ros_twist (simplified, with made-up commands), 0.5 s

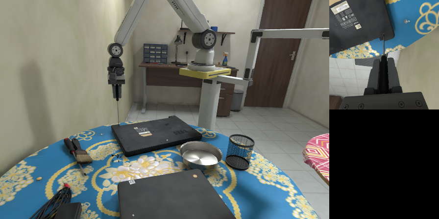R 498 -160 172, 0 0 -100, 85 -53 0, 11. Camera 924 524 401, -69 -64 -34, -69 72 4

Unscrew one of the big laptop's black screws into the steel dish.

twist: {linear: {x: -0.005, y: 0.002, z: -0.011}, angular: {x: 0.00, y: 0.00, z: -0.86}}
gripper: {position: 0.000}
